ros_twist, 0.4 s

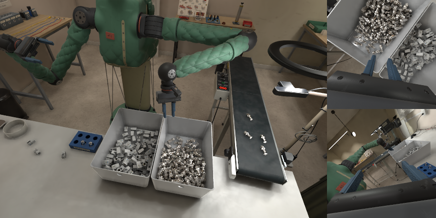R 526 -211 391, -1 100 -7, 92 -2 -39, 110. L 606 456 206, 33 17 -93, 46 -89 1, 32. Base. Camera 1195 532 822, -70 -13 -70, -22 97 5

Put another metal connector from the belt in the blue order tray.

right_twist: {linear: {x: 0.000, y: 0.000, z: 0.000}, angular: {x: 0.00, y: 0.00, z: 0.00}}
right_gripper: {position: 0.110}
left_twist: {linear: {x: -0.101, y: 0.214, z: -0.010}, angular: {x: -0.13, y: 0.25, z: 0.07}}
left_gripper: {position: 0.032}
cmd_vel: {linear: {x: 0.000, y: 0.000}, angular: {z: 0.000}}
